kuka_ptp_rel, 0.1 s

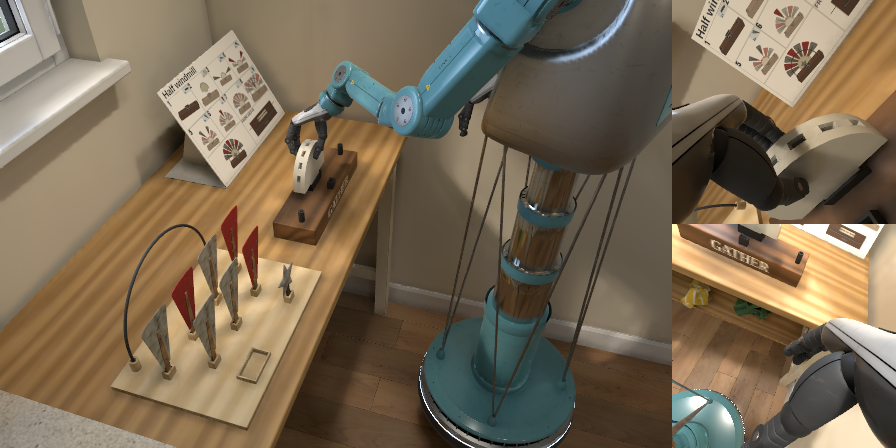R joints -20 8 -22 122 10 -78 15, 223 -82 989, -36 19 -91, 92 26 -30, 96, tips 15 -12 123, 21 106 124, 4 106 125. L joints 27 9 -29 65 -18 -70 51, 518 260 963, -10 22 -97, -90 -44 0, 25, tips 15 -25 124, 21 -64 125, 4 -65 125. Torso joints 564. Base. Camera -353 1062 1736, 53 -55 -65, -73 -68 -2

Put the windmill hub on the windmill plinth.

L: PTP_REL {A1 0.29, A2 -0.17, A3 -0.14, A4 -0.47, A5 -0.15, A6 -0.26, A7 -0.13}
L: GRIP(10.5)
L: SET_thumb({thumb_x -1.0, thumb_y 11.0, thumb_z 3.0})
L: SET_index({index_x 0.0, index_y -8.0, index_z 3.0})
L: SET_middle({middle_x 0.0, middle_y -3.0, middle_z 1.0})
